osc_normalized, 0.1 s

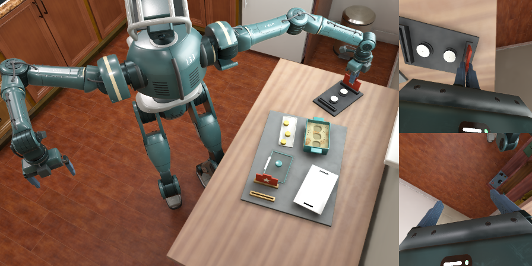R 278 -509 229, 0 0 -100, 0 100 0, 110. L 203 777 69, 0 -1 -100, -27 96 -1, 5. Base. Camera 1041 -200 1221, -59 17 -79, 37 93 -8

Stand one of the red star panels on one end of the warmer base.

[0.000, 0.000, 0.000, 0.000, 0.000, 0.000, -1.00, 0.000, 0.000, 0.000, 0.000, 0.000, 0.000, 1.00, 0.000, 0.000, 0.000]
